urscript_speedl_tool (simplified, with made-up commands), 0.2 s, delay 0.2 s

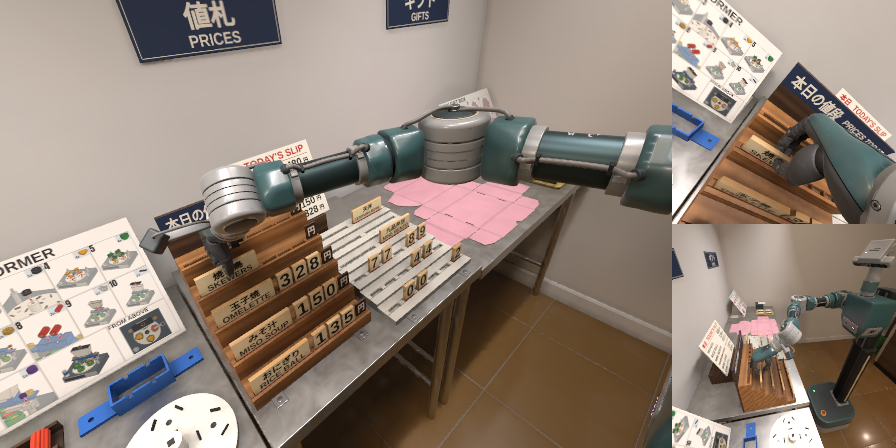R -240 358 443, -7 99 10, -62 -12 78, 6, tips 15 35 124, 24 56 126, 6 56 125, -10 43 56, -22 42 51. Base. Camera 519, -5 54 84, 100 9 0

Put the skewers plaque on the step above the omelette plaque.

speedl(in_tool([0.000, 0.000, 0.000, 0.00, 0.00, 0.00]), a=5)
rq_move(220)
set_thumb([-0.001, -0.004, 0.000])
set_index([0.000, 0.023, 0.000])
set_middle([0.000, 0.010, 0.000])
set_ring([0.002, -0.003, 0.012])
set_little([-0.003, -0.001, 0.012])
set_base([0.000, 0.000, 0.00])
